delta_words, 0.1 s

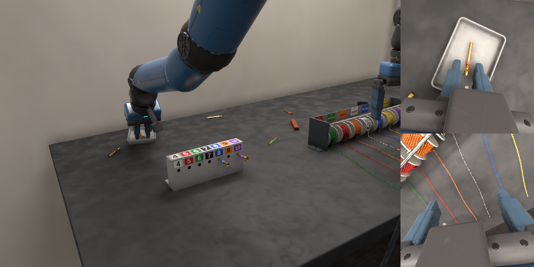R 469 250 763, 0 100 0, 100 0 2, 94. L -195 327 932, -21 82 53, 93 0 37, 22. Base. Camera 350, -2 34 94, 100 5 0

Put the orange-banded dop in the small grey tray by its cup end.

R right 0 L up 6 B500500500
